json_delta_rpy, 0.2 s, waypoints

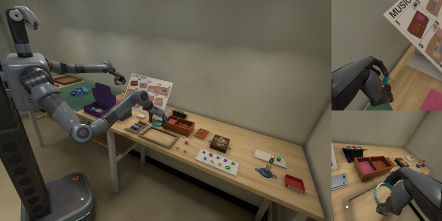R 636 -368 114, 9 16 -98, 84 -54 -1, 61, tips 17 7 124, 27 84 125, 6 86 125, -15 79 121. L 683 344 135, 1 -3 -100, -100 -5 -1, 12, tips 17 -26 108, 26 -64 109, 6 -45 64, -13 -42 57. Base. Camera 104 -1124 670, 55 70 -45, 81 -59 7

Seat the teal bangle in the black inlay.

{"right": {"position": {"x": -4.2, "y": 2.8, "z": 5.1}, "rotation": {"roll": -0.1, "pitch": -0.4, "yaw": 0.0}, "grip": 0.48, "thumb": {"thumb_x": 1.5, "thumb_y": 13.6, "thumb_z": -1.0}, "index": {"index_x": -1.0, "index_y": -7.2, "index_z": -0.2}, "middle": {"middle_x": 0.0, "middle_y": -5.2, "middle_z": -0.4}, "ring": {"ring_x": -0.2, "ring_y": -0.2, "ring_z": 0.0}}, "left": {"position": {"x": -6.4, "y": 2.9, "z": 3.8}, "rotation": {"roll": -0.1, "pitch": -0.5, "yaw": 0.0}, "grip": 0.00, "thumb": {"thumb_x": 1.2, "thumb_y": -4.8, "thumb_z": -1.9}, "index": {"index_x": -1.0, "index_y": 6.4, "index_z": -2.8}, "middle": {"middle_x": 0.0, "middle_y": -0.1, "middle_z": 0.0}, "ring": {"ring_x": 0.1, "ring_y": 0.0, "ring_z": -0.1}}, "base": {"forward": -43.1, "left": -1.4, "turn_left": 3.9}}
